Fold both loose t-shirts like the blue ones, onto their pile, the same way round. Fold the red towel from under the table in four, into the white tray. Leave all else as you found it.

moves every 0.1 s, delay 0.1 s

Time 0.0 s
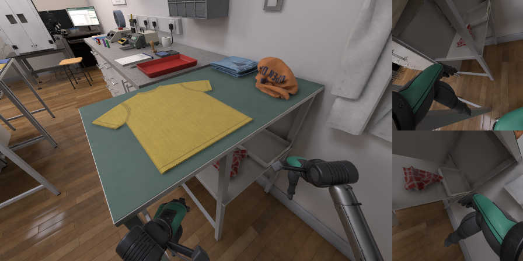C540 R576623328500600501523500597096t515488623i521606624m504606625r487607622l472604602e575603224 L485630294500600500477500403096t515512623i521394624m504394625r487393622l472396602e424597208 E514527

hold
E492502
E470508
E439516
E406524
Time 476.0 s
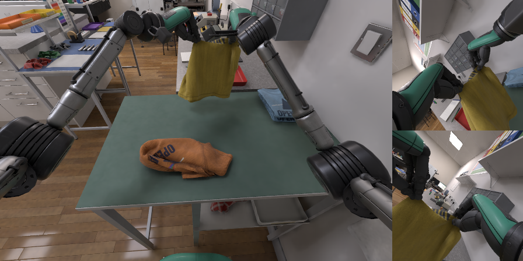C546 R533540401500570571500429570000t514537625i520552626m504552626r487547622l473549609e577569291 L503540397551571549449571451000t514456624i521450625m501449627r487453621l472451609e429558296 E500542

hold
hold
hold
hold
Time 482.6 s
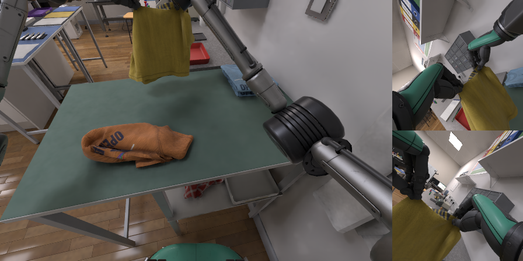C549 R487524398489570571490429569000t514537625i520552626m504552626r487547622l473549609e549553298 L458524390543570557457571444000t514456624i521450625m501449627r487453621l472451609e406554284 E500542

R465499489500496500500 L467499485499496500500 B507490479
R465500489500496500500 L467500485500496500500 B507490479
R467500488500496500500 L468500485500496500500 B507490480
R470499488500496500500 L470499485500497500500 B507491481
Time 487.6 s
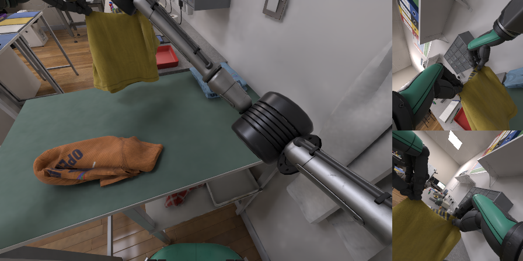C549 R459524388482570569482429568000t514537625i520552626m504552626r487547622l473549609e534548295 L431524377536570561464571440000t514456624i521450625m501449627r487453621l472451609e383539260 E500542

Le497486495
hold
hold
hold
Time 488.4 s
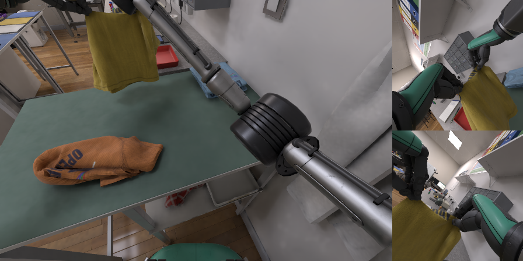C549 R459524388482570569482429568000t514537625i520552626m504552626r487547622l473549609e534549295 L431524377536570561464571440000t514456624i521450625m501449627r487453621l472451609e381534258 E500542

Re483510489
Re486507490
hold
hold
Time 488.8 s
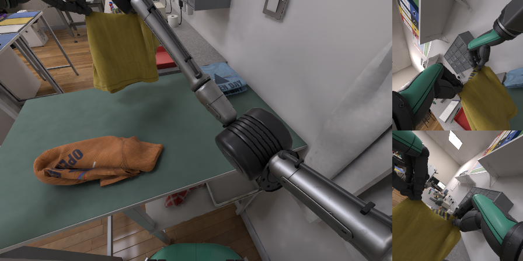C549 R459524388481570569482429568000t514537625i520552626m504552626r487547622l473549609e527553291 L431524377536570561464571440000t514456624i521450625m501449627r487453621l472451609e382534258 E500542

hold
R500500500
hold
hold
hold
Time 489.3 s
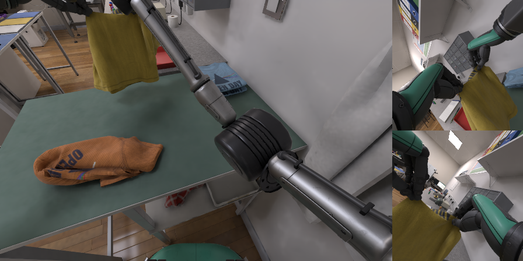C549 R459524388482570569482429568000t514537625i520552626m504552626r487547622l473549609e527553291 L431524377536570561464571440000t514456624i521450625m501449627r487453621l472451609e382534258 E500542

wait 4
R502499500 L502499500
R511498505501500500500e512501506 L512498505
R522498510502501500500e524499512 L522498510501501499500
R528497513502502501500e530497513 L527498513502501499500
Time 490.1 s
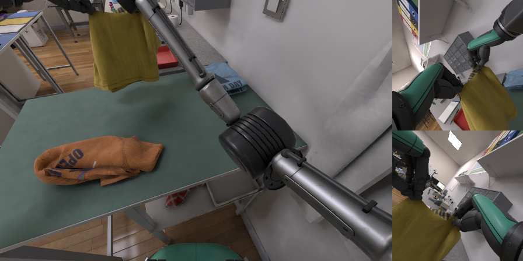C549 R462524390482570569482428567000t514537625i520552626m504552626r487547622l473549609e529553292 L434523379537570561464571440000t514456624i521450625m501449627r487453621l472451609e383534260 E500542

R528496513502501501500e531494513 L528497513502501499500
R527497512502501500500e531493511 L527497512502501499500
R526496512502501500500e530491510 L526497512503501499500
R526496512502501501500e530490509 L526496512
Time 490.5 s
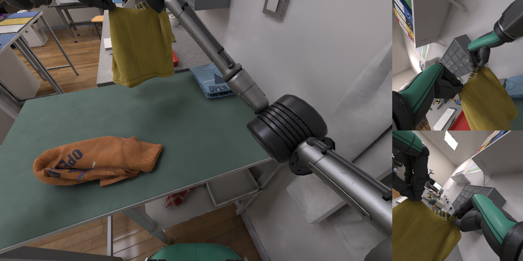C549 R474523396483567572484426565000t514537625i520552626m504552626r487547622l473549609e542551297 L446523385539568563464574443000t514456624i521450625m501449627r487453621l472451609e386534267 E500542

R527497512502501501500e529490507 L526498512502500499500e511496516
R527496512502502501500e523494504 L526497512502501498500e512495516
R527496512502502501500 L526497512502501498500
R526497512502501500500 L526498512502500499500
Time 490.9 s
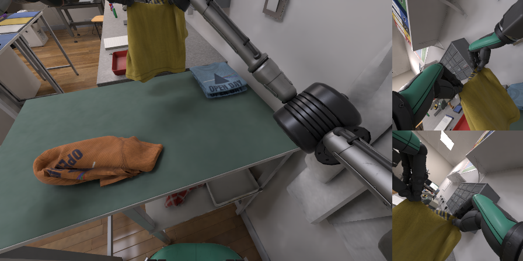C549 R487521402484565575487424563000t514537625i520552626m504552626r487547622l473549609e555547300 L459521391541565564465576445000t514456624i521450625m501449627r487453621l472451609e393532276 E500542

R526496513502501500500 L526497512502500499500
R527497512502501500500 L527497512502501499500
R525497511502501501500 L525497512502501499500
R517497507502501500500 L515498507
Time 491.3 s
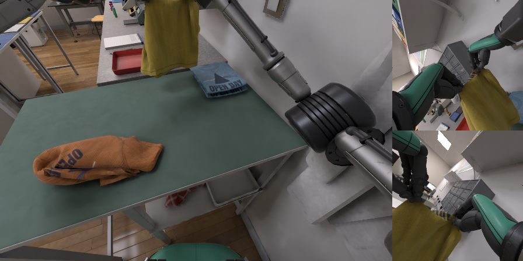C549 R497519406485563576488422561000t514537625i520552626m504552626r487547622l473549609e560548300 L469520396543563565466578448000t514456624i521450625m501449627r487453621l472451609e399532282 E500542

R509498503501501500500
hold
hold
hold
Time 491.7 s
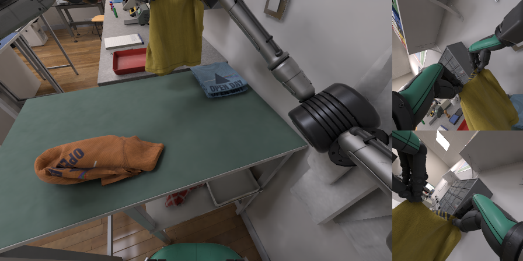C549 R500519408485562577488421561000t514537625i520552626m504552626r487547622l473549609e562548300 L472520397543562566466579448000t514456624i521450625m501449627r487453621l472451609e402532285 E500542

hold
L504500502
L506501503
hold
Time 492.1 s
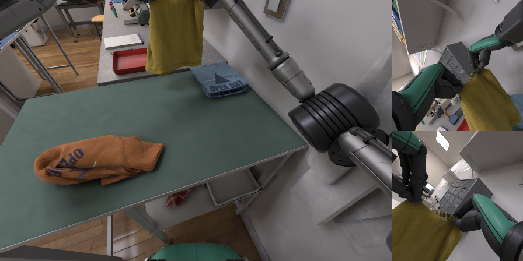C549 R500519408485562577488421561000t514537625i520552626m504552626r487547622l473549609e562548300 L472520397543562566466579448000t514456624i521450625m501449627r487453621l472451609e402532285 E500542

hold
hold
hold
Re493506498
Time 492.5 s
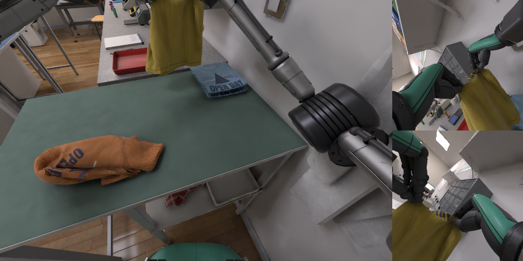C549 R500519408485562577488421561000t514537625i520552626m504552626r487547622l473549609e562548300 L472520397543562566466579448000t514456624i521450625m501449627r487453621l472451609e402532285 E500542

Re485513496
R501501500e479516495
Re477515495
Re476513494
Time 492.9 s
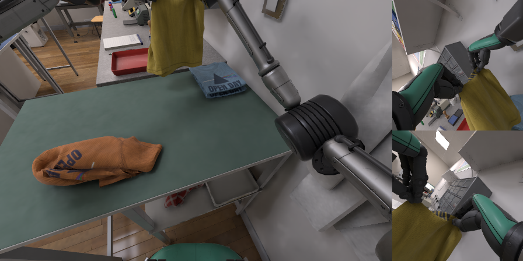C549 R500519408485562577489421561000t514537625i520552626m504552626r487547622l473549609e553554298 L472520398543562565466578448000t514456624i521450625m501449627r487453621l472451609e401532284 E500542

Re476511493
hold
hold
hold
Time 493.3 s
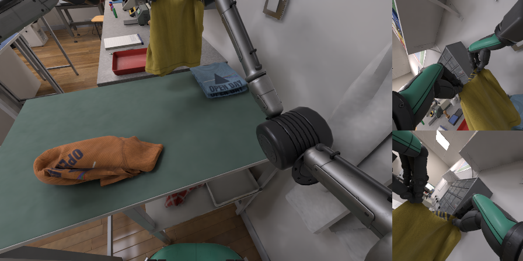C549 R500519408485562577489421561000t514537625i520552626m504552626r487547622l473549609e548557296 L472520398543562565466578448000t514456624i521450625m501449627r487453621l472451609e402532285 E500542

hold
hold
hold
L500499499
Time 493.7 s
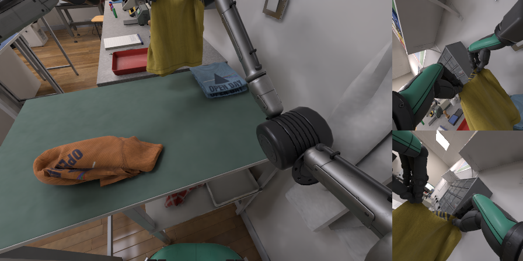C549 R500519408486562577489421561000t514537625i520552626m504552626r487547622l473549609e548557296 L472520398543562565466578448000t514456624i521450625m501449627r487453621l472451609e401532285 E500542

hold
hold
hold
hold
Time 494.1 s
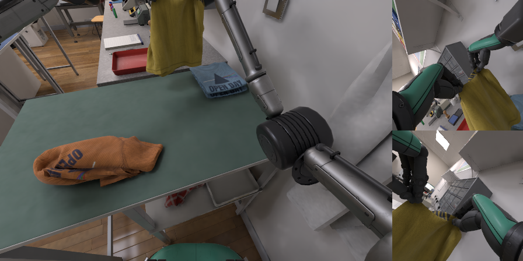C549 R500519408486562577489421561000t514537625i520552626m504552626r487547622l473549609e548557296 L472520397543562565466578448000t514456624i521450625m501449627r487453621l472451609e401532285 E500542

hold
hold
hold
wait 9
Re496502499
